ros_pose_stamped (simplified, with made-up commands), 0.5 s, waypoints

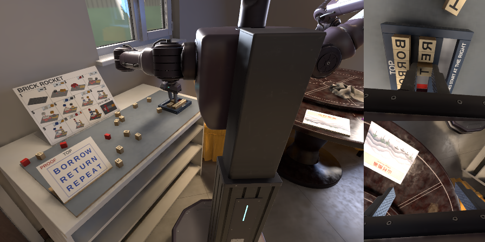R 399 -467 279, 0 0 -100, 0 100 0, 110. L 567 231 57, 12 -8 -99, 58 81 0, 25. Base. Camera -506 201 582, 84 -2 -53, -3 -100 -1
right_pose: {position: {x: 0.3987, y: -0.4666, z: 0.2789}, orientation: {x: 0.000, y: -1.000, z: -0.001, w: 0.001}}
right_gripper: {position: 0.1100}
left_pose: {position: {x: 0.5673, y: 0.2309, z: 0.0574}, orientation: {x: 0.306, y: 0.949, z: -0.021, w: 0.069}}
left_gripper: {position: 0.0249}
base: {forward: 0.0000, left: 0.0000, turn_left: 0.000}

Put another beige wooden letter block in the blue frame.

right_pose: {position: {x: 0.3988, y: -0.4666, z: 0.2788}, orientation: {x: 0.000, y: -1.000, z: -0.001, w: 0.001}}
left_pose: {position: {x: 0.5640, y: 0.2327, z: 0.0479}, orientation: {x: 0.304, y: 0.950, z: -0.024, w: 0.065}}
left_gripper: {position: 0.0000}
base: {forward: 0.0000, left: -0.0001, turn_left: 0.000}
